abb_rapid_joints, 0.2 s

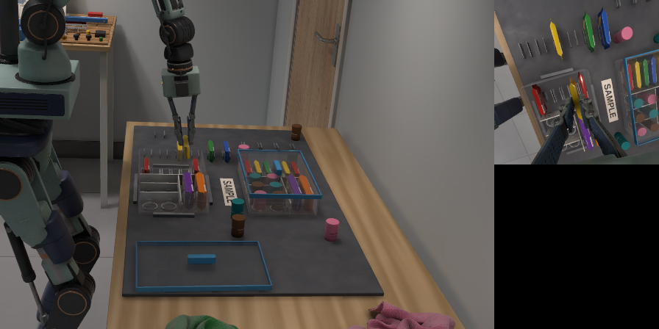R joints -7 25 -21 135 32 18 47, 393 -71 130, 12 -1 -99, 99 2 12, 13. Torso joints 407. Base. Camera 298 -1783 822, 14 90 -41, 99 -12 8
MoveAbsJ [-7.4,24.7,-21.1,134.6,32.1,18.1,47.3], vmax, fine, tool0;
g_MoveTo 13.5;
Set_torso [407.2];
Set_base [0.0,0.0,0.0];

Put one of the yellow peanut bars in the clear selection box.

MoveAbsJ [-2.0,28.2,-15.5,134.3,36.0,14.6,42.9], vmax, fine, tool0;
g_MoveTo 10.6;
Set_base [-0.1,-0.2,0.0];
